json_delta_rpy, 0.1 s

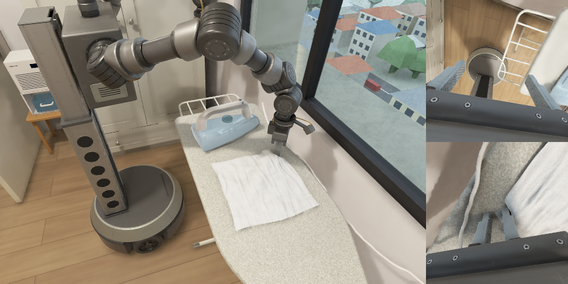R 547 -533 892, 0 -2 -100, -67 -74 1, 20. L 455 -27 1082, 0 0 -100, 0 -100 0, 110. Camera 95 -1071 1530, 27 70 -67, 93 -36 -1

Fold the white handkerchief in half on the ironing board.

{"right": {"position": {"x": 2.6, "y": 4.1, "z": 1.0}, "grip": 0.16}, "left": {"position": {"x": 0.1, "y": -0.2, "z": -0.2}}}
